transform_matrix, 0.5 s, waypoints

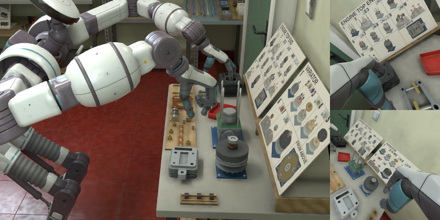R 720 -445 287, 0 0 -100, 94 34 0, 8, tips 21 38 153, 23 79 154, 9 54 93. L 828 255 70, 0 1 -100, -100 -5 0, 111, tips 22 8 153, 30 -124 154, 6 -124 154. Base. Camera 686 -1513 896, -5 87 -49, 100 5 -1
right matrix: -0.345 0.939 0.000 0.720 0.939 0.345 -0.001 -0.445 -0.001 -0.001 -1.000 0.287; gripper: 0.008; thumb: 0.021 0.038 0.153; index: 0.023 0.079 0.154; middle: 0.009 0.054 0.093
left matrix: 0.050 -0.999 0.000 0.828 -0.999 -0.050 0.006 0.255 -0.006 0.000 -1.000 0.070; gripper: 0.111; thumb: 0.022 0.008 0.153; index: 0.030 -0.124 0.154; middle: 0.006 -0.124 0.154
base: 0.000 0.000 0.000

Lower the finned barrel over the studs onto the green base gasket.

right matrix: -0.345 0.939 -0.001 0.720 0.939 0.345 -0.001 -0.445 -0.001 -0.001 -1.000 0.286
left matrix: 0.050 -0.999 -0.001 0.808 -0.999 -0.050 0.006 0.257 -0.006 0.000 -1.000 0.070; index: 0.029 -0.124 0.154
